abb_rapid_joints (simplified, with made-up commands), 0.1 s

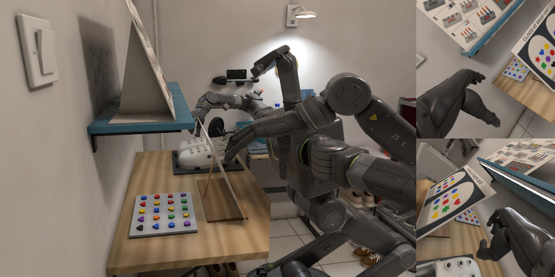R joints 88 101 -60 130 138 -41 -42, 399 -253 166, 30 39 -87, 47 74 49, 21, tips 16 22 106, 17 72 108, 6 43 74, -10 40 66, -22 39 60. L joints 96 104 -34 120 122 -76 -2, 352 362 279, 24 -14 -96, -83 48 -28, 96, tips 15 12 123, 21 -106 124, 4 -106 125, -13 -107 122, -28 -104 102. Torso joints 131. Base. Camera 569 913 514, -19 -94 -29, -98 20 -1
T_ROB_R: MoveAbsJ [87.9,101.4,-59.9,130.1,137.9,-40.5,-42.3], v10, fine, tool0;
T_ROB_R: g_MoveTo 21.3;
T_ROB_R: Set_thumb [16.5,21.5,106.2];
T_ROB_R: Set_index [16.6,72.4,107.7];
T_ROB_R: Set_middle [5.9,43.3,74.0];
T_ROB_R: Set_ring [-10.1,40.1,66.3];
T_ROB_R: Set_little [-21.6,39.2,59.9];
T_ROB_L: MoveAbsJ [96.4,103.7,-34.3,119.7,122.1,-76.0,-1.6], v10, fine, tool0;
T_ROB_L: g_MoveTo 96.0;
T_ROB_L: Set_thumb [15.0,12.0,123.1];
T_ROB_L: Set_index [21.1,-105.7,124.2];
T_ROB_L: Set_middle [4.0,-106.2,125.3];
T_ROB_L: Set_ring [-12.6,-106.9,121.5];
T_ROB_L: Set_little [-28.2,-104.4,102.2];
Set_torso [131.3];
Set_base [0.0,0.0,0.0];

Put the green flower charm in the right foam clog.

T_ROB_R: MoveAbsJ [86.9,93.2,-65.3,125.3,143.4,-41.3,-56.3], v400, fine, tool0;
T_ROB_R: Set_thumb [16.4,21.4,106.2];
T_ROB_R: Set_index [16.1,72.1,107.6];
T_ROB_R: Set_middle [5.8,43.3,74.1];
T_ROB_R: Set_ring [-10.1,40.2,66.8];
T_ROB_R: Set_little [-21.4,39.2,60.0];
